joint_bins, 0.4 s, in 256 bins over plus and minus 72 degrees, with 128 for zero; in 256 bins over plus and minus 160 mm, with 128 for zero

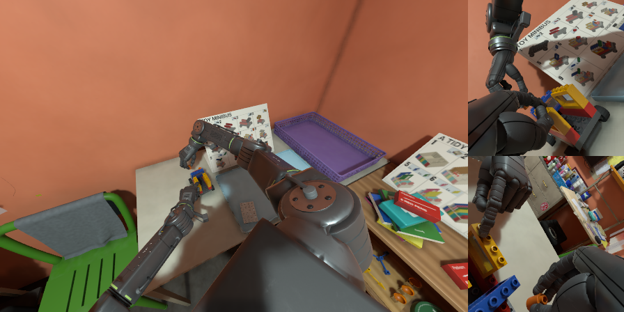R joints 55 38 -45 45 96 -77 -97, 605 -318 867, 16 2 -99, 8 100 3, 8, tips 13 28 104, 20 49 106, 6 50 105, -9 36 47, -18 35 43. L joints 43 -4 -84 70 -12 -32 63, 483 -245 822, 33 -35 -88, -61 64 -48, 0, tips 28 -66 79, 24 -92 102, 4 -34 54, -8 -32 49, -18 -31 46. Torso joints 752. Base. Head -50 44. Camera 107 -65 1427, 47 -55 -69, -76 -65 0

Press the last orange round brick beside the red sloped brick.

133 121 119 108 136 131 115 0 128 128 128 128 128 128 128 128 128 128 128 128 128 128 128 128 128 128 128 128 128 128 0 128 128 128 128 128 128 128 128 128 128 128 128 128 128 128 128 128 128 128 128 128
